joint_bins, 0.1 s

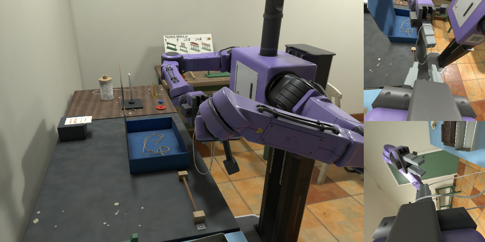R joints 90 8 85 100 10 -11 -6, 340 279 289, -20 98 -6, 1 -6 -100, 0. L joints 129 96 69 103 10 -131 -28, 362 365 291, -15 -76 -64, -99 17 4, 32. Torso joints 714. Base. Camera 560 968 626, -18 -89 -42, -98 19 0

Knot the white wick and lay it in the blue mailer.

128 128 128 128 128 128 128 1 122 119 122 119 142 122 118 87 128 128 128 128
